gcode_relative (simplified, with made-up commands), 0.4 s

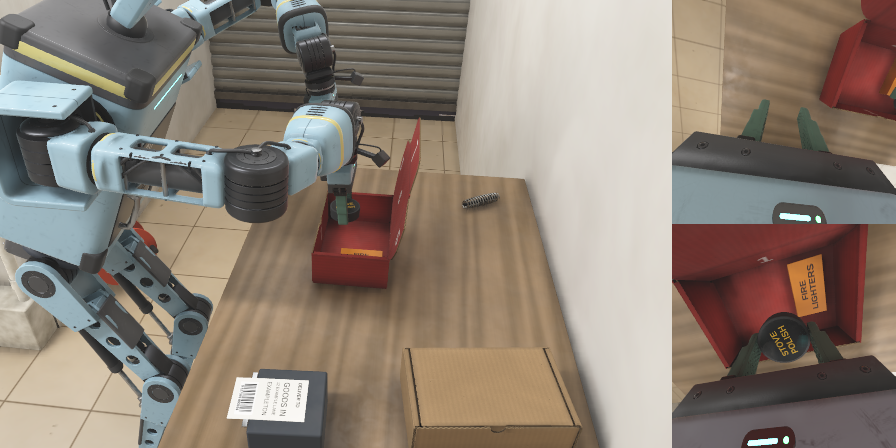R 507 -15 113, 7 -1 -100, -6 -100 1, 63. L 460 218 162, 19 -1 -98, -5 -100 0, 41. Base. Camera 560 -1042 799, -6 82 -58, 100 7 1

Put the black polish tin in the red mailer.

T1 G91 G1 X1.3 Y57.5 Z-3.5 A0.0 B0.0 C0.0 S58.0
